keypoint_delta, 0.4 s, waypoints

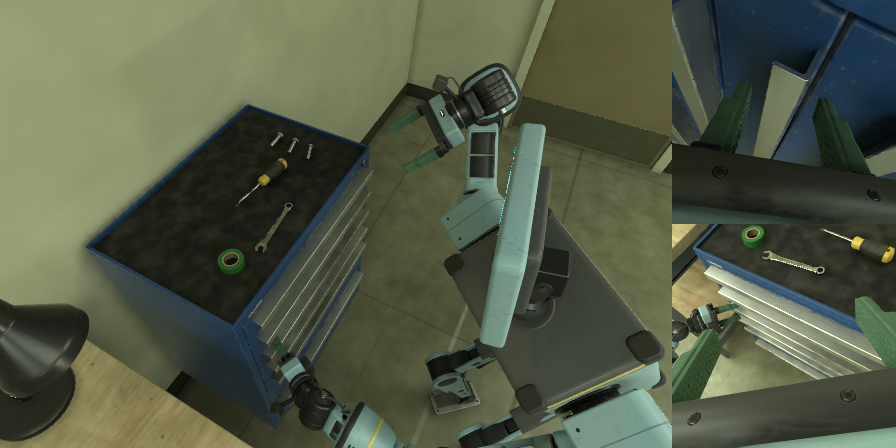R 142 607 712, -82 57 -11, -19 -7 98, 110. L -151 1083 457, -51 28 82, -28 -95 15, 51. Camera 1152, 0 77 63, 100 0 0

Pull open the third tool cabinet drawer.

R500500500 L500499501514551491486453506
